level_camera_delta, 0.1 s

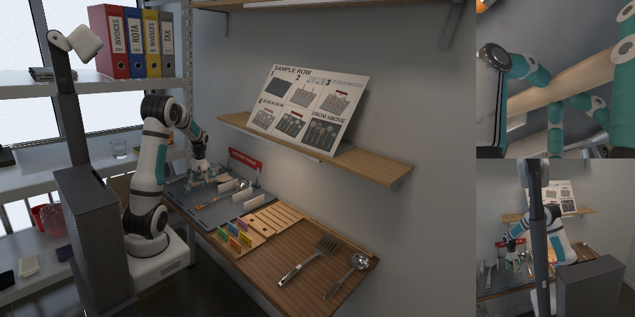R -160 680 1173, 0 100 -1, -69 0 72, 25, tips 0 -22 132, 95 -30 143, 12 17 132, -11 15 132, -89 -29 145. Base. Camera 748, 2 41 91, 100 -6 0

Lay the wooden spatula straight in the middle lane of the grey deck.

R500523499500500500485t500505497i505499497m500496498r500495498l500500500 B500500500
